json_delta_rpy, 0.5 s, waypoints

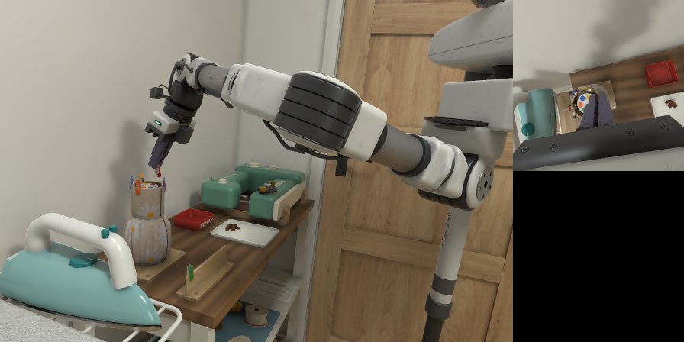R 836 -152 237, 40 -15 -90, -37 -93 -1, 4. Camera 618 629 401, -2 -98 -21, -100 0 7

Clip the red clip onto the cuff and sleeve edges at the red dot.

{"arm": {"position": {"x": -0.1, "y": 0.7, "z": -5.0}, "rotation": {"roll": 0.1, "pitch": 0.1, "yaw": -0.1}}}
